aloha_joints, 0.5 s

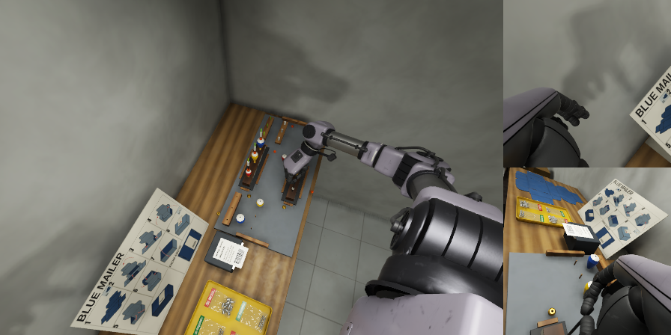R joints -12 53 82 93 -72 -79, 298 -489 166, -14 6 -99, 44 90 -1, 0, tips 16 38 108, 21 52 110, 5 44 70, -11 40 61, -27 38 56. L joints 3 26 131 21 -94 17, 450 340 395, 0 0 -100, -100 0 0, 96, tips 15 12 123, 26 -105 124, 5 -106 125, -16 -106 122, -40 -102 103. Torso joints 751. Base. Head -54 60. Camera 199 -54 987, 29 -40 -87, -81 -58 0
[0.052, 0.452, 2.284, 0.371, -1.635, 0.291, 1.00, 0.015, 0.012, 0.123, 0.026, -0.105, 0.124, 0.005, -0.106, 0.125, -0.016, -0.106, 0.122, -0.040, -0.102, 0.103, -0.217, 0.919, 1.438, 1.629, -1.251, -1.383, 0.00, 0.016, 0.038, 0.108, 0.021, 0.052, 0.110, 0.005, 0.044, 0.070, -0.011, 0.040, 0.061, -0.027, 0.038, 0.056, 0.751, 0.000, 0.000, 0.000, -0.948, 1.052]

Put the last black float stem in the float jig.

[0.052, 0.453, 2.284, 0.372, -1.635, 0.291, 1.00, 0.015, 0.012, 0.123, 0.026, -0.105, 0.124, 0.005, -0.106, 0.125, -0.016, -0.106, 0.122, -0.040, -0.102, 0.103, -0.159, 0.854, 1.339, 1.575, -1.284, -1.447, 0.00, 0.015, 0.036, 0.108, 0.021, 0.053, 0.110, 0.005, 0.044, 0.069, -0.011, 0.040, 0.061, -0.027, 0.038, 0.057, 0.751, 0.000, 0.000, 0.000, -0.947, 1.052]
